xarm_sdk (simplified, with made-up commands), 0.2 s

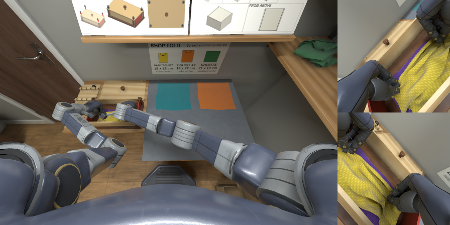R 482 255 42, 1 0 -100, 96 29 0, 0, tips 14 49 123, 22 51 126, 5 50 127, -13 47 122, -28 49 110. L 483 430 43, 0 -1 -100, -97 26 0, 0, tips 15 -41 125, 21 -52 126, 5 -51 126, -13 -47 121, -28 -49 109. Base. Head 0 60. Camera 100 3 724, 50 0 -87, 0 -100 0
right.set_servo_cartesian([482.2, 254.6, 42.0, 179.7, 0.3, 106.9])
right.set_gripper_position(0)
right.move_thumb(14.4, 48.7, 123.1)
right.move_index(22.4, 50.8, 125.8)
right.move_middle(5.4, 49.7, 126.9)
right.move_ring(-12.9, 47.1, 121.8)
right.move_little(-27.9, 49.5, 109.6)
left.set_servo_cartesian([482.6, 429.9, 43.1, -179.8, -0.3, -105.0])
left.set_gripper_position(0)
left.move_thumb(15.0, -41.5, 125.3)
left.move_index(21.1, -52.4, 126.3)
left.move_middle(4.5, -50.7, 125.8)
left.move_ring(-12.8, -47.1, 121.5)
left.move_little(-28.0, -49.1, 108.8)
base.move(0.0, 0.0, 0.0)
head.move(0.1, 60.1)

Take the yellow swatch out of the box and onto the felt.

right.set_servo_cartesian([484.4, 254.8, 52.6, 179.8, 0.2, 106.9])
right.move_thumb(19.9, 79.3, 105.3)
right.move_index(18.7, 30.4, 115.9)
right.move_middle(5.7, 36.0, 119.7)
right.move_ring(-12.0, 47.6, 121.7)
right.move_little(-27.8, 49.4, 109.6)
left.set_servo_cartesian([484.8, 429.8, 53.6, -179.8, -0.3, -105.0])
left.move_thumb(19.7, -80.6, 104.6)
left.move_index(18.9, -29.3, 115.2)
left.move_middle(5.0, -40.2, 119.8)
left.move_ring(-12.8, -47.8, 121.4)
left.move_little(-27.9, -49.0, 108.7)
base.move(0.0, 0.1, 0.0)
